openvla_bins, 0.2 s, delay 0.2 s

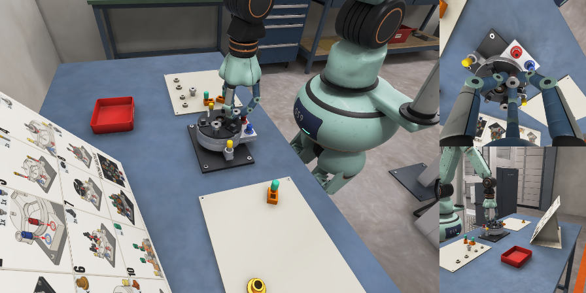R 41 -90 611, -4 73 68, 51 60 -61, 18, tips 0 -17 146, 15 8 146, -15 8 146. Base. Camera 453, 4 -73 -68

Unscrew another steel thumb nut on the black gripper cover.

128 128 128 132 64 69 6 128 128 128 128 128 128 128 128 128 128 128 128
